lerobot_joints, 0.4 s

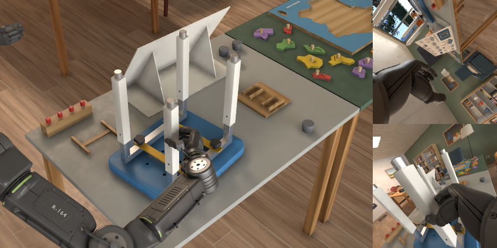R joints -2 60 8 86 131 -52 -2, 504 -385 247, 15 93 -34, 99 -14 7, 25, tips 13 17 105, 18 55 105, 3 55 105, -11 53 102, -23 51 92. L joints 70 60 -95 70 -130 -30 120, 690 373 239, 99 14 3, -15 99 5, 43, tips 12 -11 105, 17 -67 105, 3 -67 105, -10 -67 102, -24 -69 92. Torso joints 703. Base. Camera -378 -938 1203, 65 38 -66, 51 -86 1
{"right_j1.pos": -2.0, "right_j2.pos": 59.9, "right_j3.pos": 7.6, "right_j4.pos": 86.0, "right_j5.pos": 130.9, "right_j6.pos": -51.9, "right_j7.pos": -2.0, "right_grip.pos": 30, "right_thumb_x.pos": 12.7, "right_thumb_y.pos": 17.5, "right_thumb_z.pos": 104.8, "right_index_x.pos": 17.5, "right_index_y.pos": 54.7, "right_index_z.pos": 105.5, "right_middle_x.pos": 3.1, "right_middle_y.pos": 54.5, "right_middle_z.pos": 104.5, "right_ring_x.pos": -10.9, "right_ring_y.pos": 52.9, "right_ring_z.pos": 102.4, "right_little_x.pos": -23.3, "right_little_y.pos": 51.3, "right_little_z.pos": 91.8, "left_j1.pos": 69.6, "left_j2.pos": 60.2, "left_j3.pos": -95.4, "left_j4.pos": 69.9, "left_j5.pos": -129.7, "left_j6.pos": -30.3, "left_j7.pos": 120.4, "left_grip.pos": 54, "left_thumb_x.pos": 12.5, "left_thumb_y.pos": -11.2, "left_thumb_z.pos": 104.8, "left_index_x.pos": 17.1, "left_index_y.pos": -67.0, "left_index_z.pos": 105.4, "left_middle_x.pos": 3.3, "left_middle_y.pos": -66.9, "left_middle_z.pos": 105.5, "left_ring_x.pos": -10.1, "left_ring_y.pos": -67.0, "left_ring_z.pos": 102.2, "left_little_x.pos": -23.6, "left_little_y.pos": -69.5, "left_little_z.pos": 91.8, "t1.pos": 703.3, "forward.pos": 0.0, "left.pos": 0.0, "turn_left.pos": 0.0}

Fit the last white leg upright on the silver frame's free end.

{"right_j1.pos": -2.0, "right_j2.pos": 59.7, "right_j3.pos": 7.4, "right_j4.pos": 85.7, "right_j5.pos": 130.7, "right_j6.pos": -52.0, "right_j7.pos": -2.2, "right_grip.pos": 36, "right_thumb_x.pos": 13.2, "right_thumb_y.pos": 14.7, "right_thumb_z.pos": 105.0, "right_index_x.pos": 17.6, "right_index_y.pos": 57.9, "right_index_z.pos": 105.7, "right_middle_x.pos": 3.1, "right_middle_y.pos": 57.3, "right_middle_z.pos": 104.8, "right_ring_x.pos": -11.0, "right_ring_y.pos": 55.8, "right_ring_z.pos": 102.5, "right_little_x.pos": -23.3, "right_little_y.pos": 53.9, "right_little_z.pos": 91.8, "left_j1.pos": 69.6, "left_j2.pos": 60.2, "left_j3.pos": -95.4, "left_j4.pos": 69.8, "left_j5.pos": -129.7, "left_j6.pos": -30.3, "left_j7.pos": 120.4, "left_grip.pos": 54, "left_thumb_x.pos": 12.5, "left_thumb_y.pos": -11.3, "left_thumb_z.pos": 104.8, "left_index_x.pos": 17.1, "left_index_y.pos": -67.2, "left_index_z.pos": 105.4, "left_middle_x.pos": 3.3, "left_middle_y.pos": -66.7, "left_middle_z.pos": 105.4, "left_ring_x.pos": -10.1, "left_ring_y.pos": -67.1, "left_ring_z.pos": 102.2, "left_little_x.pos": -23.7, "left_little_y.pos": -69.6, "left_little_z.pos": 91.8, "t1.pos": 703.3, "forward.pos": 0.0, "left.pos": 0.0, "turn_left.pos": 0.0}
